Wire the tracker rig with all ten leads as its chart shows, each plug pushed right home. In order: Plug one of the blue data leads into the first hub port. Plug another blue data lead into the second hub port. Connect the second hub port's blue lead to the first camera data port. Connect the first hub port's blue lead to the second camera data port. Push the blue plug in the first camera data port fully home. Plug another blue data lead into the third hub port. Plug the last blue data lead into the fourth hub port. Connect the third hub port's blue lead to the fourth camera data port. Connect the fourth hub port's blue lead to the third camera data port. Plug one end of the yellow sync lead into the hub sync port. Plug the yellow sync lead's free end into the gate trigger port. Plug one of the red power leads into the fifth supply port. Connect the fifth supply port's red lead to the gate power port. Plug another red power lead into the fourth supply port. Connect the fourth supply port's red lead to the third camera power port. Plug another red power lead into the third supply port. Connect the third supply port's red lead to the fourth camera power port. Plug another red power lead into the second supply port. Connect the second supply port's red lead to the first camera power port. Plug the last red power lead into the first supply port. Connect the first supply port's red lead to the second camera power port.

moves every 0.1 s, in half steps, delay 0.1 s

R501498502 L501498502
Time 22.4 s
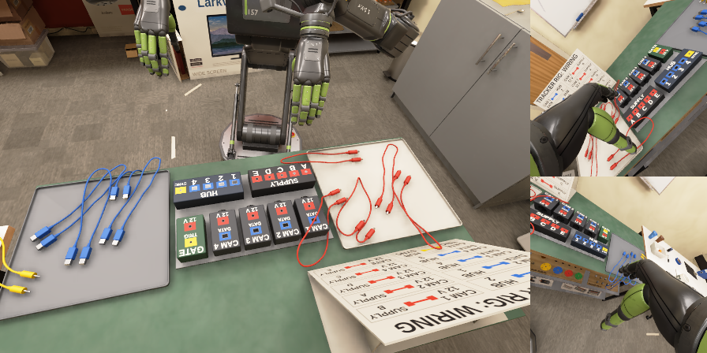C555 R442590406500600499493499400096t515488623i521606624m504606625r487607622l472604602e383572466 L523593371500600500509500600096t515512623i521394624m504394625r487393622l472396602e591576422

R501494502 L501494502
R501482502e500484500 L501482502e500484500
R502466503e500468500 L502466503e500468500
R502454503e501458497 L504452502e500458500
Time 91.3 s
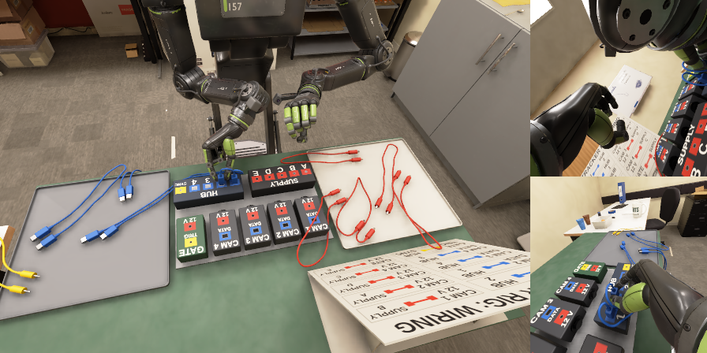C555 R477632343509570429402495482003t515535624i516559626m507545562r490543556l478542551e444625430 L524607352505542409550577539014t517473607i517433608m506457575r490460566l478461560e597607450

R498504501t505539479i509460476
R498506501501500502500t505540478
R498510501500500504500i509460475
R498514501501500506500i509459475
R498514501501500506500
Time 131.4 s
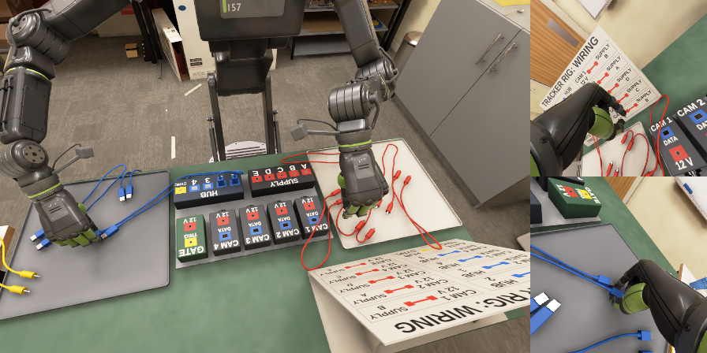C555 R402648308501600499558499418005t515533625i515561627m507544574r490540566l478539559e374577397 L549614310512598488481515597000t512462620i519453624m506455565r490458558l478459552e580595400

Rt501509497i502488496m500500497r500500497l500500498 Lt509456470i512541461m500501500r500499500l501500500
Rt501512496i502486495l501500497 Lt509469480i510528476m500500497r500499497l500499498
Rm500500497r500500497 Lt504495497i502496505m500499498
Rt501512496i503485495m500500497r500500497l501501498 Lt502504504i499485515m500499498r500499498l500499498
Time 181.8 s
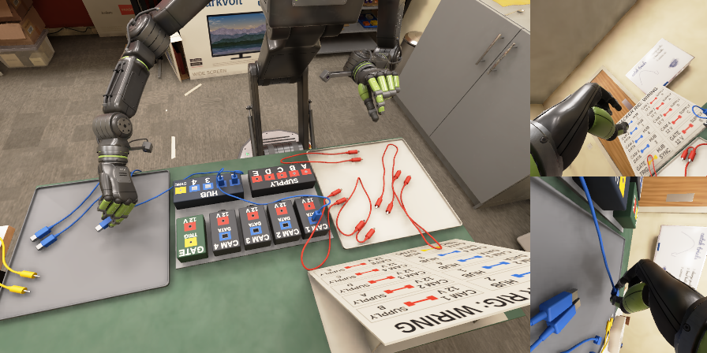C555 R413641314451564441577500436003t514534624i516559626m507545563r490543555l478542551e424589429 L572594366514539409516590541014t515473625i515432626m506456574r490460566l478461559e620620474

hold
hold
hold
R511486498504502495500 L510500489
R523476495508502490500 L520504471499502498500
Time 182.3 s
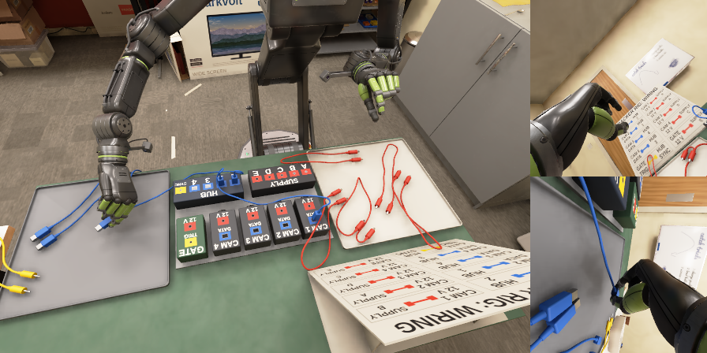C555 R413641315451565442576500435003t514534624i516559626m507545563r490543555l478542551e423588429 L572594366514540409516590542014t515473625i515432626m506456574r490460566l478461559e620620473

R537460491517502485500 L536510447499504498500
R549450488522504479500 L547514431499506498500
R554440488525506475500t503518495i503483494 L551512423498506497500e530480453
R555440490526506474500t503516495i503484495 L550512425498508497500
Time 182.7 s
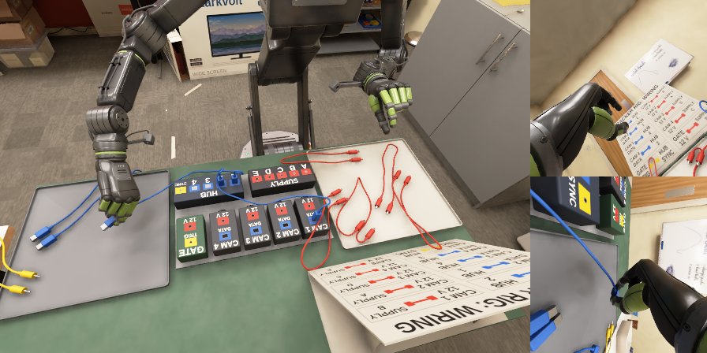C555 R422633313459578453574499433003t514534624i516559626m507545563r490543555l478542551e423584423 L580597353512538408519590540014t515473625i515432626m506456574r490460566l478461559e625617465

R555446490526506474500t503518494i503483494 L543510436497512492500
R553454491524506474500t502516495i502484494 L534508453495516489500
R548468494522506475500 L524502471493520488500
R543482497519506477500 L517502485493524488500e519490493
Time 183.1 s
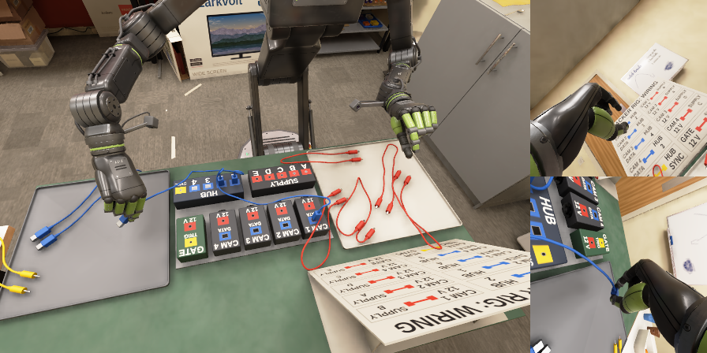C555 R433623311473592471571498429003t515534624i517560626m507545563r490543555l478542551e427581414 L588599340505535406529589535014t515473625i515432626m506456574r490460566l478461559e629614460

R542492500519506477500 L512504488493524488500e550466478
R545494500520506476500 L512502485493524488500e582432458
R548494498520506476500 L513500487493524488500e584418453
R550496497521506473500 L512500493495520491500
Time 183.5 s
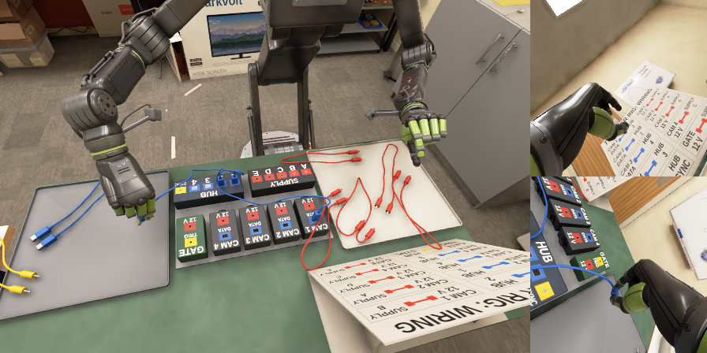C555 R442622311487598484567497426003t515534625i516559626m507545563r490543555l478542551e430581409 L589600337493531405541587525014t515473625i515432626m506456574r490460566l478461559e639607455

R549496500520506471500 L508500497495512496500
R548498501520506471500 L504498502497506499500
R548496501521508473500
R549496500517512475500t504516495
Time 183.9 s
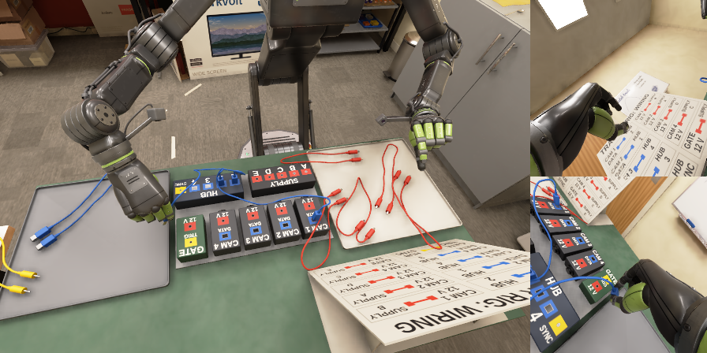C555 R454622311508600501563496423003t515534625i516559626m507545563r490543555l478542551e437581402 L591601335485528405547586518014t515473625i515432626m506456574r490460566l478461559e648597450

R548498501513518480500
R547498504509526485500
R544496503505532490500
R543498504504534491500
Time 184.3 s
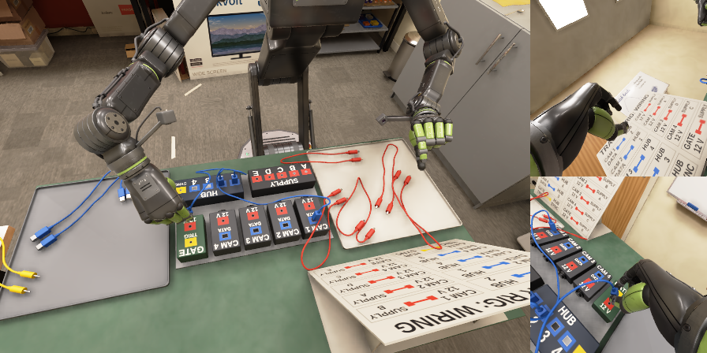C555 R465622311524597509551496414003t516534625i516559626m507545563r490543555l478542551e440584401 L591600335485528405547586518014t515473625i515432626m506456574r490460566l478461559e648597450

R544498506504536491500
R544498506502536492500
R544498506502536492500t502518494i502484494
R545498505502536492500
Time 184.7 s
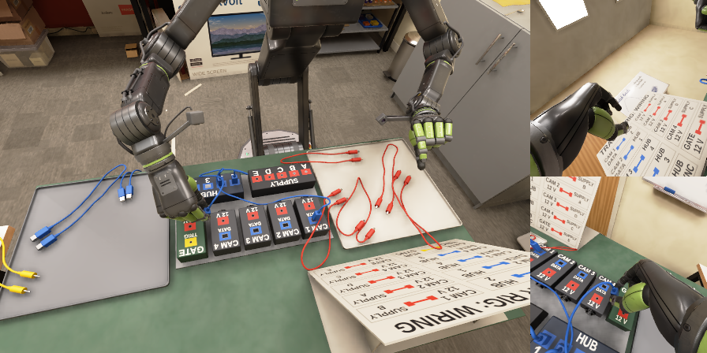C555 R475622312533594503523495403003t516534625i516559626m507545563r490543555l478542551e439590407 L591600335485528405547586518014t515473625i515432626m506456574r490460566l478461559e648597450

R545498505501534490500t502517495i502485495
R544498506501534490500
R544498506499536491500
R546498507499536491500
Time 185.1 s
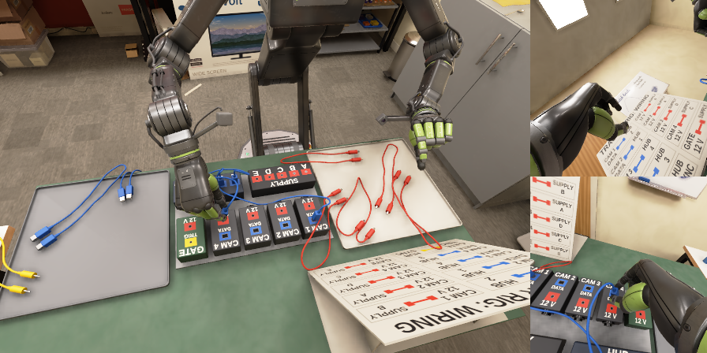C555 R484622312539592496500495400003t516534625i516560626m507545563r490543555l478542551e440594410 L591600335485528405547586518014t515473625i515432626m506456574r490460566l478461559e648597450

R545500505500536493500
R545498505499536494500
R546500507497536492500t502517494i502483494
R545500508497536492500
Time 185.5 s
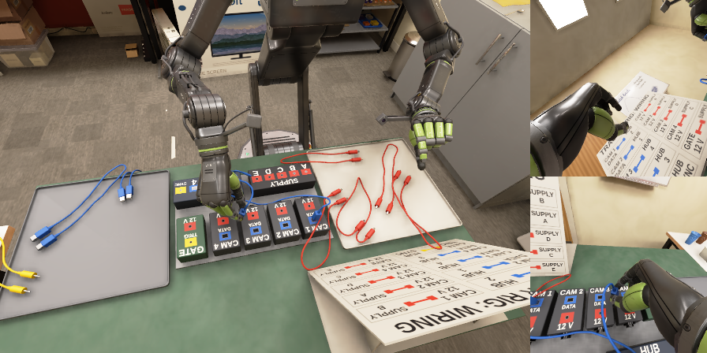C555 R494622312541590484472495404003t516535625i516560626m507545563r490543555l478542551e448601411 L591600335485528405547586518014t515473625i515432626m506456574r490460566l478461559e648597450

R544498506496534493500t502516494
R545498505496534493500t502518493i503481493
R545500505496536493500t502517494i503483494
R545498505494536494500t502520493i504478492
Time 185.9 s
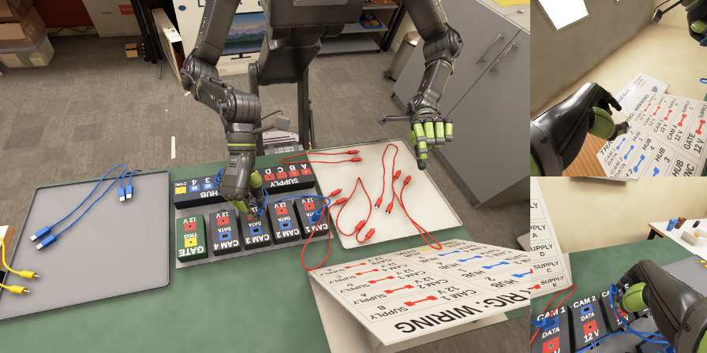C555 R503622313540586470448495415003t515535624i515560626m507545563r490543555l478542551e460608412 L591600335485528405547586518014t515473625i515432626m506456574r490460566l478461559e648597450

R544500506494536494500t502517494i504481493
R542502507494536494500t502519493i504478491e563512496
R536504506494536494500t503523491i503475489e555506494
R525508503493536497500t503517494i500481492e543500490
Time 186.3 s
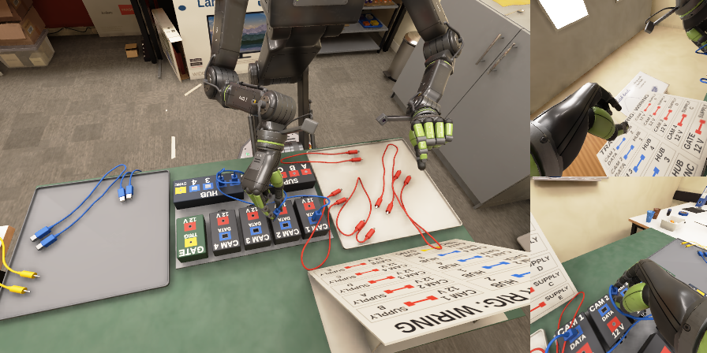C555 R514622314534582454424495435002t513535624i520559626m507545563r490543555l478542551e477612411 L591600335485528405547586518014t515473625i515432626m506456574r490460566l478461559e648597450

R518512503493536497500t504515495i498483493e532496487
R515514505492536495500e528492485
R514512503492534495500i502483494e533490484
R514512503493534497500e542492488
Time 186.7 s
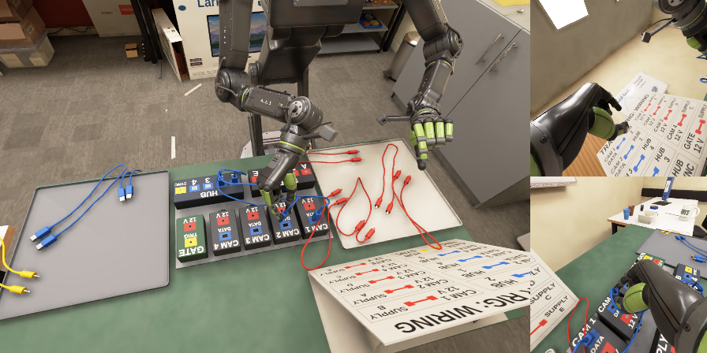C555 R517624314524579443410495456003t511534624i516559626m507545562r490543555l478542551e482612409 L591600335485528405547586518014t515473625i515432626m506456574r490460566l478461559e648597450

R512512504494530499500 L498498501
R509508504494522499500
R507504503496514500500
hold
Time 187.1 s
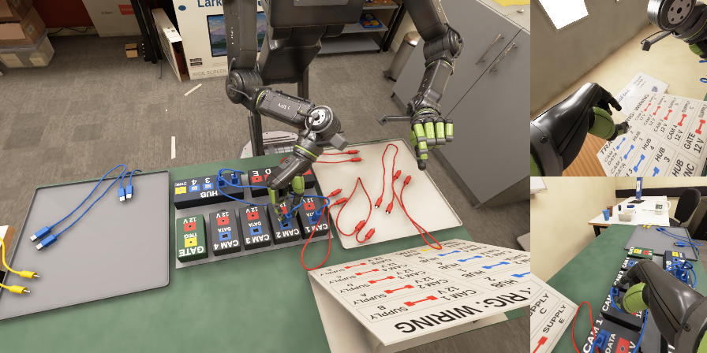C555 R520627314512576436403495476003t511534624i516559626m507545562r490543555l478542551e490611408 L591600335485528405547586518014t515473625i515432626m506456574r490460566l478461559e648597450

R498498501500502500500
hold
hold
hold
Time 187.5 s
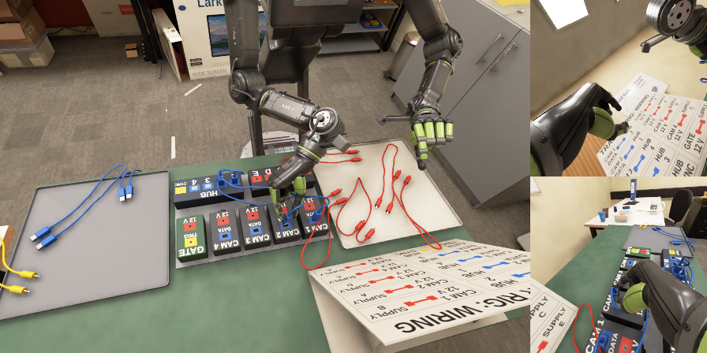C555 R520627314510575435402495479003t511534624i516559626m507545562r490543555l478542551e492610408 L591600335485528405547586518014t515473625i515432626m506456574r490460566l478461559e648597450

hold
R496500500 L497496502
hold
hold
L497498502
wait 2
L493498504501500502500
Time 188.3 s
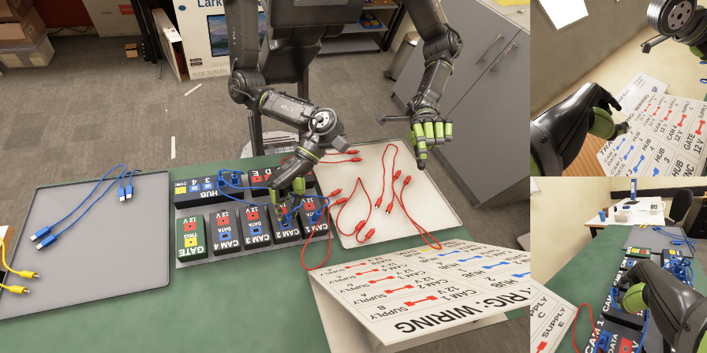C555 R520627314510575435402495479003t511534624i516559626m507545562r490543555l478542551e492610408 L591600335485528405547586518014t515473625i515432626m506456574r490460566l478461559e648597450

L487498506503498505500
L476498510507494512500
L466500517511492517500
L457500522509488518500
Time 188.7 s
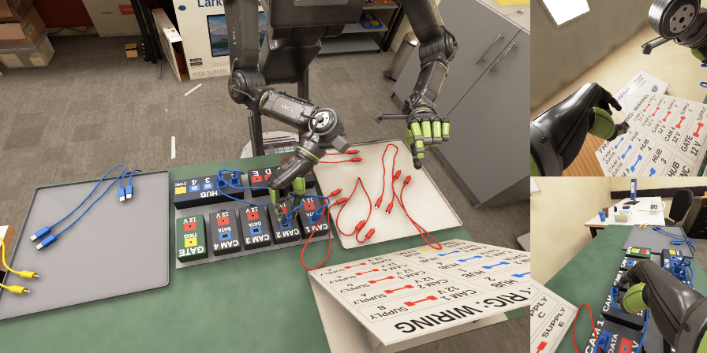C555 R520627314510575435402495479003t512534624i516559626m507545562r490543555l478542551e492610408 L587601337485531406541588523014t515473625i515432626m506456574r490460566l478461559e641605454

L453500527508482516500
L457502534506478513500
L462502538503476508500
R498498501 L467500534500480504500
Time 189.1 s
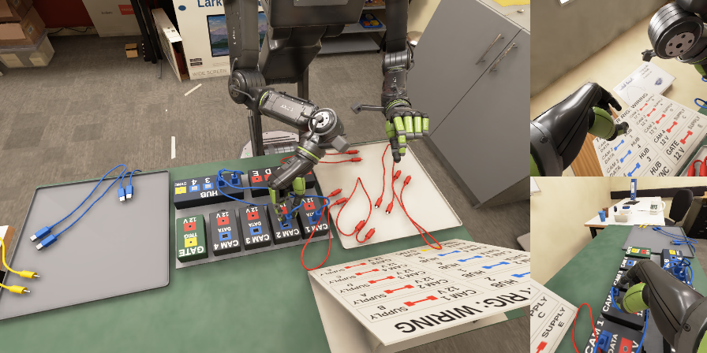C555 R519627314510575435402495479003t512534624i516559626m507545562r490543555l478542551e492610408 L579601342492535406528591531014t515473625i515432626m506456574r490460566l478461559e619619463

L477500528502486503500
L487500520501490502500
hold
hold
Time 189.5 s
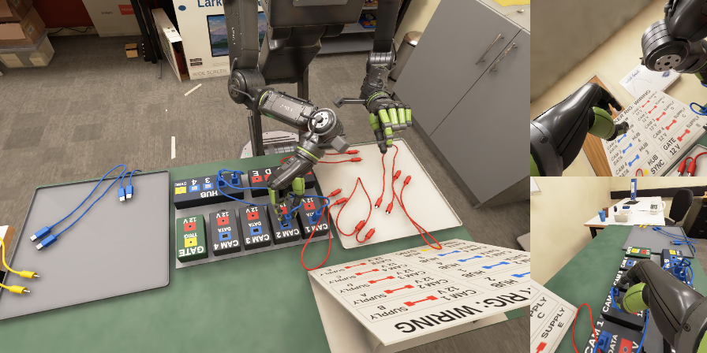C555 R519628313510575435402495479003t512534624i516559626m507545562r490543555l478542551e492610408 L574602348503536407521591535014t515473625i515432626m506456574r490460566l478461559e611622469

hold
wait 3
R499496503
hold
hold
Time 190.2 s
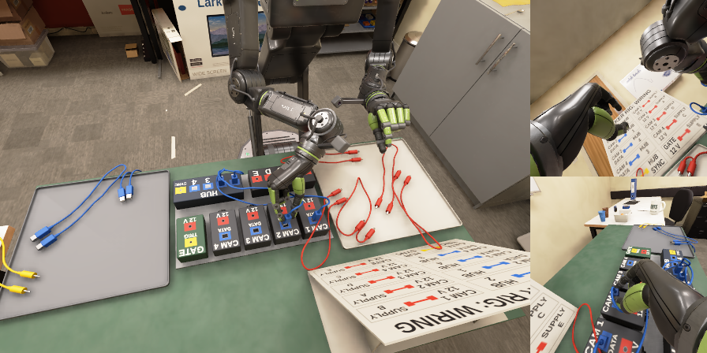C555 R519627314510575435402495479003t512534624i516559626m507545562r490543555l478542551e492610408 L574602348503535406521591535014t515473625i515432626m506456574r490460566l478461559e611622468

R501498502
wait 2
R501500502503502498500
R501504502505502497500
R500508500506502499500
